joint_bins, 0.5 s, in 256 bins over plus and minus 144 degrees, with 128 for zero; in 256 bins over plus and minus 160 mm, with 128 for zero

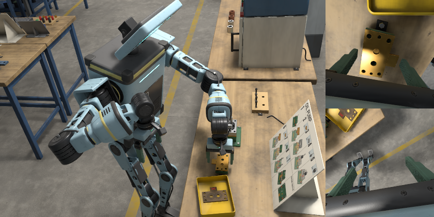R joints 119 74 -83 121 -73 108 -130, 340 -360 321, -1 0 -100, 0 -100 0, 110. L joints 83 -2 -87 62 72 -85 -6, 489 -57 43, 0 -1 -100, -95 -33 0, 95. Torso joints 503. Base. Camera 956 -1090 1196, -48 65 -59, 85 52 -11

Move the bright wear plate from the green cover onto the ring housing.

128 128 128 128 128 128 128 255 128 128 128 129 128 127 128 157 128 128 128 128
